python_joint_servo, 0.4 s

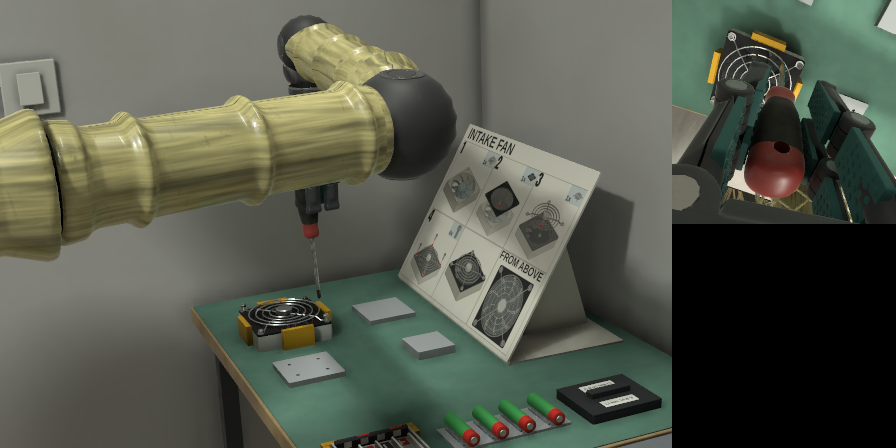R joints 89 12 95 82 -91 -94 -98, 782 150 222, 0 1 -100, -21 -98 -1, 31. Torso joints 677. Base. Camera -109 -1119 631, 57 78 -28, 80 -60 -6
arm.servo_j([1.555, 0.202, 1.650, 1.433, -1.594, -1.639, -1.703])
arm.gripper.move(0.031)
torso.move(0.677)
base.move(0.000, 0.000, 0.000)

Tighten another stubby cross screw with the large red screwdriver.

arm.servo_j([1.547, 0.241, 1.652, 1.484, -1.599, -1.639, -2.354])
arm.gripper.move(0.000)
torso.move(0.679)
